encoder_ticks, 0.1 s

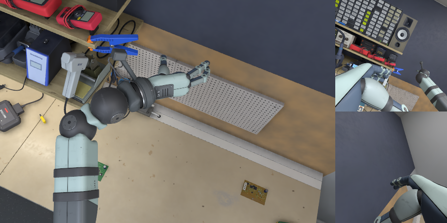R joints 157 -10 -28 65 58 -27 74, 496 -495 840, 69 -67 -29, -64 -74 20, 81, tips 13 -11 103, 20 89 104, 5 90 105, -9 34 55. L joints 152 57 82 90 21 -47 27, 383 116 859, -29 -94 -19, -94 32 -12, 81, tips 13 10 103, 18 -89 104, 3 -89 105, -11 -90 102. Torso joints 837. Camera 161 -257 1348, 40 -27 -88, -38 -92 11
3830,1933,1732,2784,2709,1741,2891,81,13,-11,103,20,89,104,5,90,105,-9,34,55,3773,2694,2977,3074,2285,1510,2350,81,13,10,103,18,-89,104,3,-89,105,-11,-90,102,837

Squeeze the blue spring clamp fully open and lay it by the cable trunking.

3820,1939,1742,2844,2667,1880,2926,81,13,-10,103,20,89,104,5,90,105,-9,34,55,3773,2694,2977,3074,2285,1510,2350,81,13,10,103,18,-89,104,3,-89,105,-11,-90,102,837
